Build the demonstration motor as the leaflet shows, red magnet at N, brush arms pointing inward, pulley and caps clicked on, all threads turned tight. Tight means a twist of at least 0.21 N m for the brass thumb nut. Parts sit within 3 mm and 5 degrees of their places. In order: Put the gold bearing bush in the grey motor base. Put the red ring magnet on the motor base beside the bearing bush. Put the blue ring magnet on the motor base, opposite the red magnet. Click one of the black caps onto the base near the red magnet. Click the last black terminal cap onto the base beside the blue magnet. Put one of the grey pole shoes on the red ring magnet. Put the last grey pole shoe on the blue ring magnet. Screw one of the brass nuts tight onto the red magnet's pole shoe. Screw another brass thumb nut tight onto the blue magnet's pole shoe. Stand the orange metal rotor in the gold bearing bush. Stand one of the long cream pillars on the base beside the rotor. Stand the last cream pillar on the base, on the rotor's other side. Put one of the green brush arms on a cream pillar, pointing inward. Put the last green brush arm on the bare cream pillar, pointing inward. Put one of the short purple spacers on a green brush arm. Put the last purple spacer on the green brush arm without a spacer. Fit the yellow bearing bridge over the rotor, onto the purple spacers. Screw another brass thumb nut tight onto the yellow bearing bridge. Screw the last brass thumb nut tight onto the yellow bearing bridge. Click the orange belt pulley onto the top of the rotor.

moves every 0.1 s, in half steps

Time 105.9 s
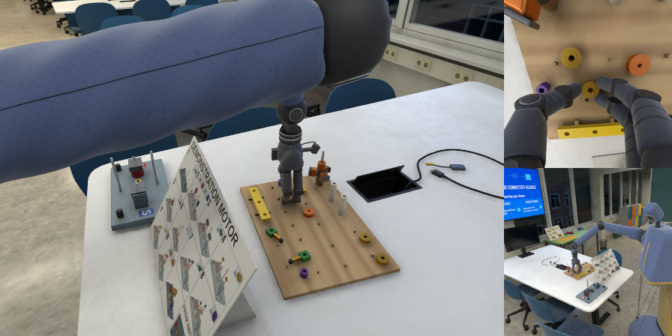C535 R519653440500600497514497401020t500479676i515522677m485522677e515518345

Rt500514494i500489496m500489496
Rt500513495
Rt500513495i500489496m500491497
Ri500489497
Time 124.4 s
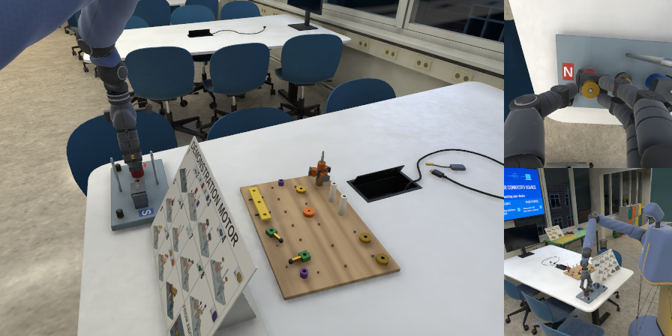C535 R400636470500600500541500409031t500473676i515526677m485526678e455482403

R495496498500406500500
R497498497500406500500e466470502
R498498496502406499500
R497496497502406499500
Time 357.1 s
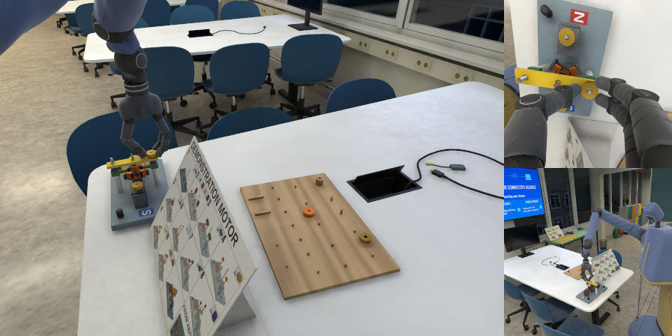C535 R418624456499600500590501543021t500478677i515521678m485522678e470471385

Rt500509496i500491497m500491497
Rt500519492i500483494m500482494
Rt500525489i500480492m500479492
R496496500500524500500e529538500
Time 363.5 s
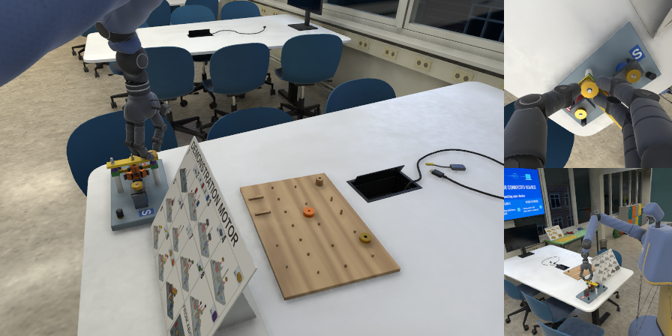C535 R419625457500600500457499410020t500478677i515521678m485520678e478482384

Rt500529487i500478491m500481492
hold
hold
R497496497500528500500t500526488
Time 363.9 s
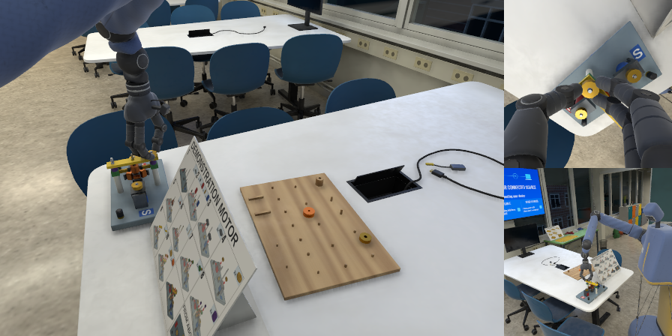C535 R419625457500600500456499410017t500480676i515521678m485519678e478482384

R497496497500556500500
R497496497500568500500e513520499
R497496497500570500500
R497496497500570500500
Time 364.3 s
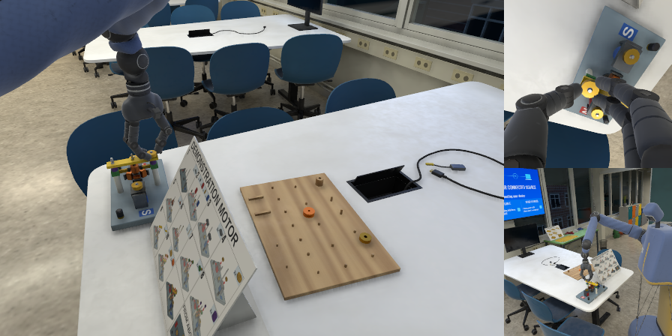C535 R420625457500600500419499441017t500480676i515520678m485518677e481485384

R497496497500570500500
R497496497500570500500e513522499
R497496497500566500500
R497496497500542500500
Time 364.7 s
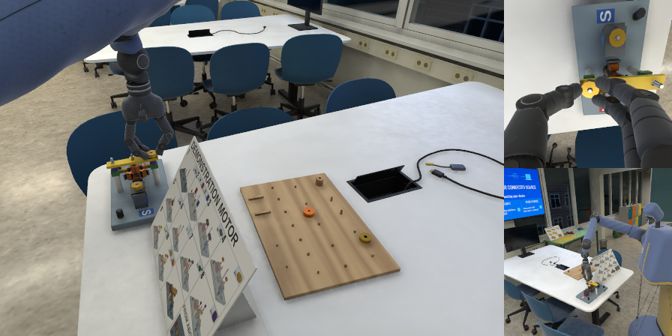C535 R420625457500600500401500484016t500480676i515519678m485517677e483490383

hold
hold
hold
R496496500500528500500
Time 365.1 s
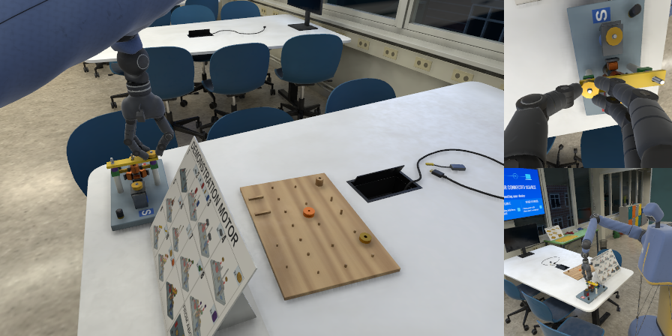C535 R420625457500600500401500488016t500480676i515519677m485517677e484490383

R495496498500554500500e509516500
R496496500500566500500
R496496500500568500500
R496496500500570500500i500484493e512522497
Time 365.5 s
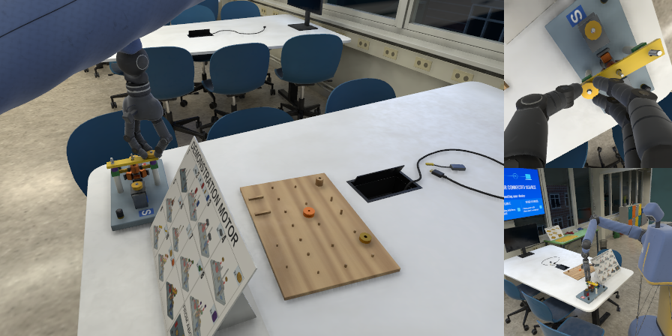C535 R420625456500600499406500534015t500480676i515517677m485518677e486494383

R497496499500564500500
R496496502500542500500
hold
hold
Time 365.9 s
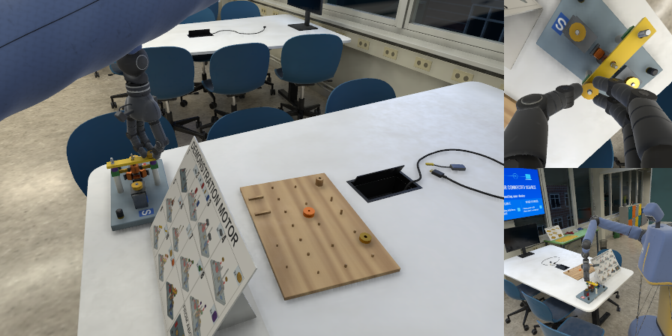C535 R420625456500600499417500555015t500480676i515516677m485519677e487496383

hold
Rt500514495i500492497m500490497
Rt500501500i500499500m500499500
Rt500499500i500502500m500501500
Rt500498500i500503500m500503500
Rt500497499i500504499m500504499
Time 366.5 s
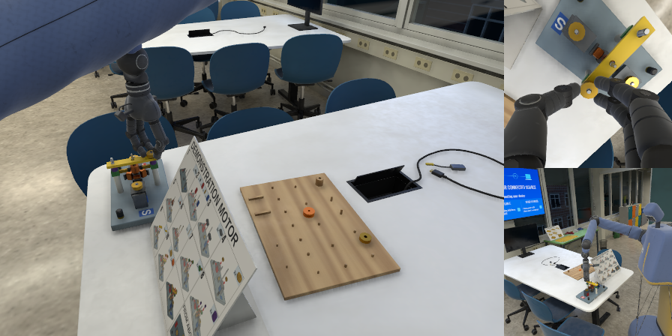C535 R420625456500600499417500556021t500477677i515519677m485521678e487496383

Rt500496499i500506500m500505500
Rt500496499i500507500
Rt500497500i500506501
Ri500502501
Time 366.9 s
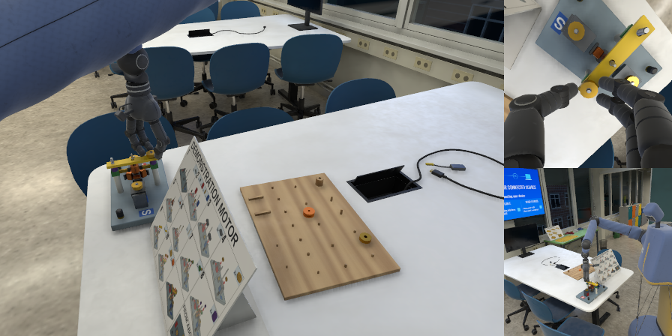C535 R420625456500600499417500556031t500472676i515526678m485525678e487496383

hold
R497496499
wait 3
R499494498502464499500e496490500
R499492498502430499500
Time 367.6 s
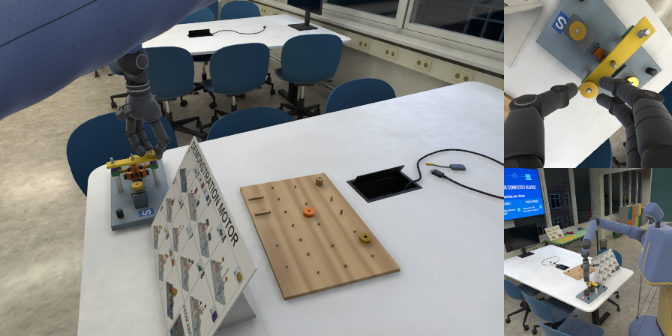C535 R420625456500600500412500548031t500472676i515526678m485525678e486495383

R497492499500414500500e489476501
R496496502500412500500e487476501
R497498503499412498500
R499498503499414498500
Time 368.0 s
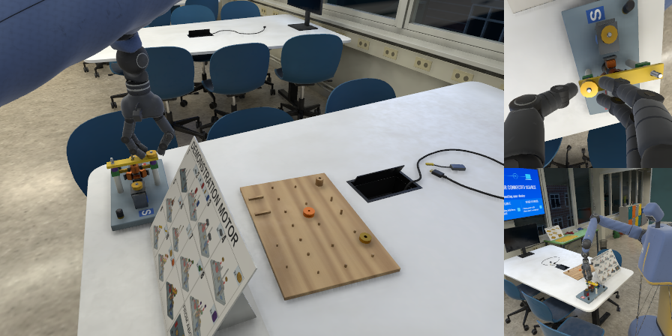C535 R420624457500600500401500487031t500472676i515526678m485525678e484489383

R498498501500414500500e488482503
R496500500500416500500t500503500i500496500m500497500
R496500500502426499500t500507500i500494500m500494500
R494502501502444499500t500506499i500495499m500496499e489490505
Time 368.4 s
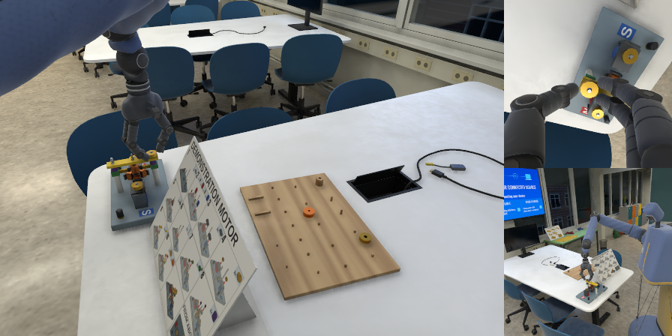C535 R420624457500600500425500434025t500475676i515523678m485523678e481485384

R496500500500468500500t500502500i500497500m500498500
Rt500499501i500501500m500496501
Ri500501500m500497501
Rt500499500m500496500
